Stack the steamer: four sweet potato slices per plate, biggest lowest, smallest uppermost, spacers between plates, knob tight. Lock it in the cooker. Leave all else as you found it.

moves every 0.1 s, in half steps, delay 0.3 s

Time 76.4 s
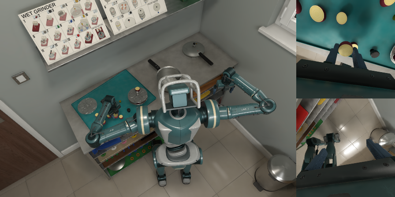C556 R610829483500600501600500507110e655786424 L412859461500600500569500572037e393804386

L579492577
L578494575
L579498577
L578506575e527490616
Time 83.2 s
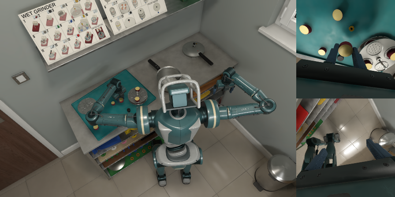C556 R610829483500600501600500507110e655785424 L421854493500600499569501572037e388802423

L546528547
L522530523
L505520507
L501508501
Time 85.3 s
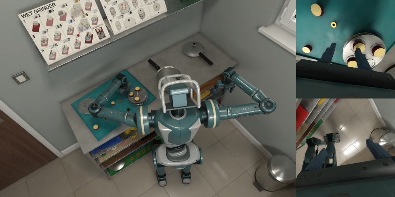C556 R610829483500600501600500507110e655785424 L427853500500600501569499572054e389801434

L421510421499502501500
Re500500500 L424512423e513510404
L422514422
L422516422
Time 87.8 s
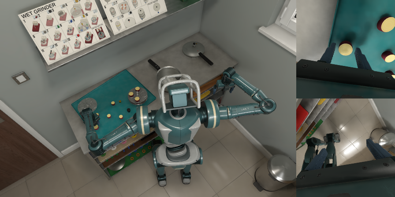C556 R610829483500600501600500507110e655785424 L370871442500600500570500572054e400804374

L500500500500498500481
hold
hold
hold
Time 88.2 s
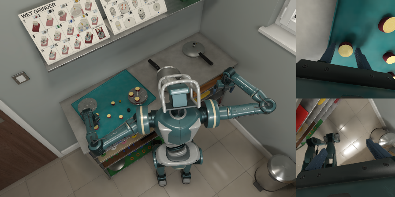C556 R610829483500600501600500507110e655785424 L370872442500600500570500572054e400804374

L501496501
L503484503
L510468509e500502500
L534452525e499506501
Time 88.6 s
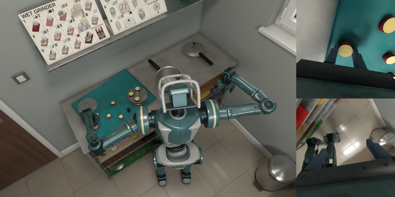C556 R610829483500600501600500507110e655785424 L370872442500600500569500572037e400804374

L557444544
L572446554
L578452557
L581456560
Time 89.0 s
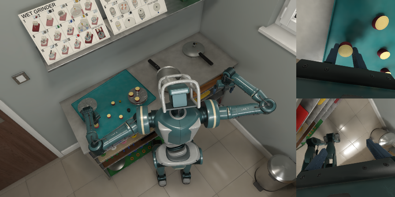C556 R610829483500600501600500507110e655785424 L373866444500600500569500572037e400805374

L582460561
L582462561e472500564
L584464562e473502575
L584468562
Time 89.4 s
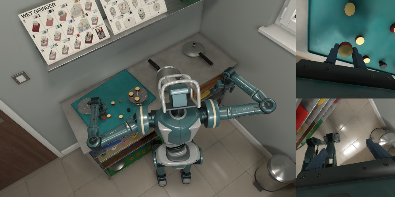C556 R610829483500600501600500507110e655785424 L387856454500600500569500572037e396804381

L584470562
L585474564
L585476564
L587480562
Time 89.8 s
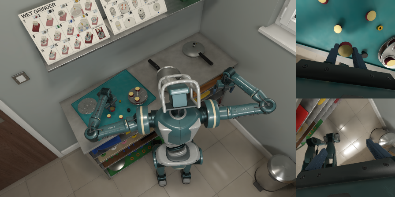C556 R610829483500600501600500507110e655785424 L407848469500600500569500572037e390803397

L585484564
L587488565
L588494566e526482612
L587500565
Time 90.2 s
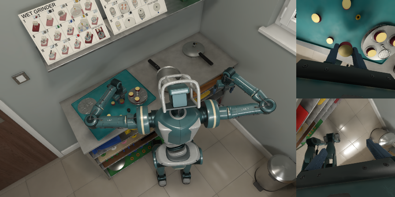C556 R610829483500600501600500507110e655785424 L425842482499600500569500572037e387801419

L587508565
L585526561
L578542557
L563564546
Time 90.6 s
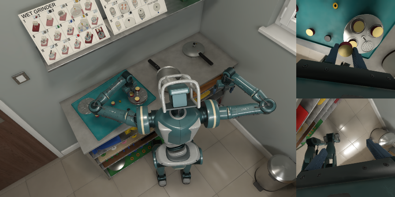C556 R610829483500600501600500507110e655785424 L443841496499600500569500572037e392798443

L546578533
L522572517e515522522
L507552507
L500526500
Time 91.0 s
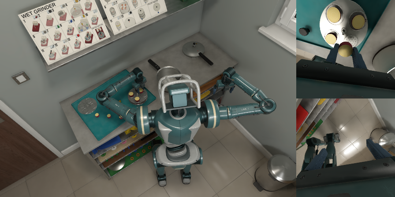C556 R610829483500600501600500507110e655785424 L458847507499600500569500572037e402800461

hold
hold
hold
L499504501
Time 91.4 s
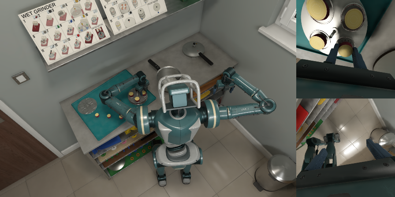C556 R610829483500600501600500507110e655785424 L463860511500600500569500572037e404803464

L499510501500500500510
L499510501
hold
hold
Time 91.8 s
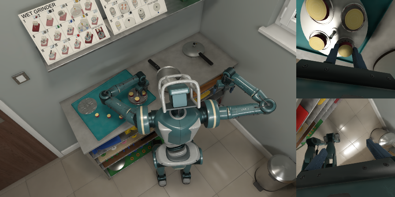C556 R610829483500600501600500507110e655785424 L462861511500600500569500572037e404803464

L500496500
L500484500
L497466500500502500480
L486440498
